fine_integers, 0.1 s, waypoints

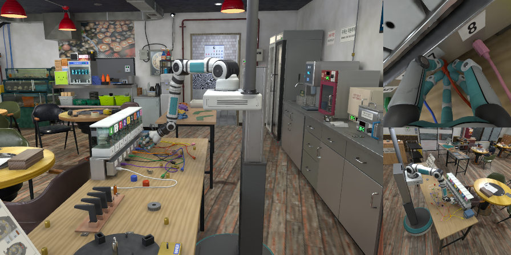R 627 -304 866, 80 2 -60, -60 -1 -80, 14, tips 0 -25 147, 14 -4 143, 7 8 143, -6 7 142, -12 -4 143. Base. Camera 52 1639 1418, 12 -97 -21, -99 -12 -1
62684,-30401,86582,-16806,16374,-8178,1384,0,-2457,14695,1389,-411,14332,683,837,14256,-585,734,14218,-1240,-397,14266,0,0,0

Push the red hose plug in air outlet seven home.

62783,-30348,86721,-16848,16387,-8285,55,0,-2465,14698,-336,116,13201,-204,-281,13338,316,-334,13320,348,58,13196,-6,-2,0
